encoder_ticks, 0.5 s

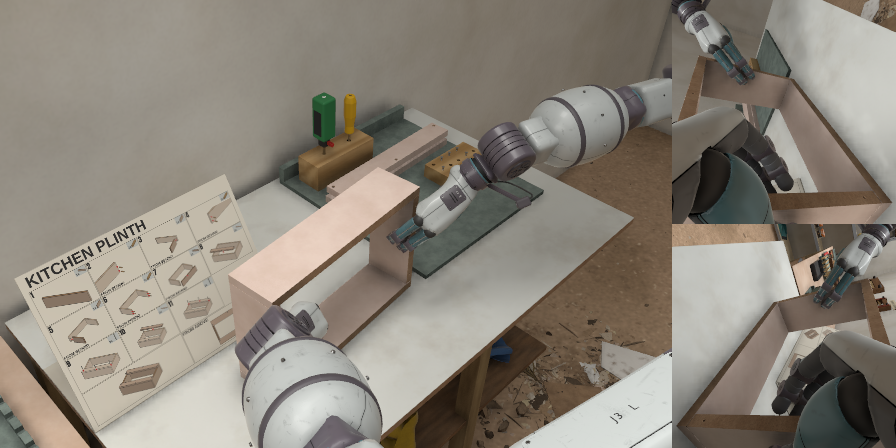R joints 57 53 -68 117 38 -40 -25, 644 -117 147, 62 -10 -78, 15 99 0, 31, tips 22 33 153, 33 84 154, 9 84 155. L joints 83 63 -96 100 116 -25 -103, 701 258 148, 62 -9 -78, 15 99 1, 33, tips 21 -31 153, 30 -85 154, 6 -84 155. Torso joints 547. Base. Camera 189 902 1078, 40 -66 -63, -85 -52 0
2697,2654,1273,3380,2486,1596,1764,31,22,33,153,33,84,154,9,84,155,2996,2767,955,3181,3371,1768,881,33,21,-31,153,30,-85,154,6,-84,155,547,0,0,2048

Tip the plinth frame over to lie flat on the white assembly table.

2704,2645,1257,3349,2486,1619,1756,30,21,32,153,33,83,154,9,83,154,2977,2747,966,3150,3385,1769,855,30,22,-33,153,30,-83,154,6,-82,154,547,0,0,2048
